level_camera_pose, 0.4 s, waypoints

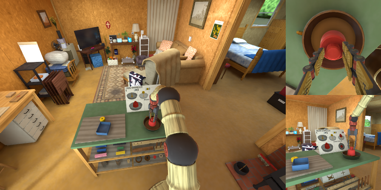R 99 897 738, 0 100 0, 75 0 -66, 43. Camera 1008, 0 63 78, 100 0 0
R525724435500600500575500434043

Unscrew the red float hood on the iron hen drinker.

R525724435500600499493499400043
